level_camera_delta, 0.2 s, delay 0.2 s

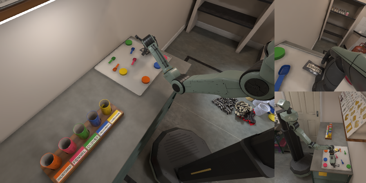R 112 807 933, -22 96 19, 66 0 75, 29, tips 22 23 128, 22 90 130, 8 53 89, -13 48 80. Base. Camera 822, 3 83 56, 100 -4 0

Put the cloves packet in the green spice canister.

R499514499500502500499t500500500i500500500m500500500r500500499 B500500500
